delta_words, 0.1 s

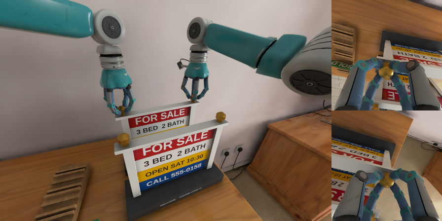R 111 177 440, 0 100 -1, 99 0 -13, 21, tips 0 -16 123, 16 0 122, 0 18 123, -18 0 122. L -142 180 340, 0 100 -1, 22 1 98, 21, tips 0 16 122, 18 0 122, 0 -18 123, -16 0 122. Base. Head -12 29. Camera 441, 0 48 88, 100 0 0

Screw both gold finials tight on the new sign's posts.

R right 1 down 1 cw 18 tipright 1 close 15t500512495i486500493m500482491r515500493 L right 0 cw 19 close 15t500489494i484500492m500517491r516500491 B500500500
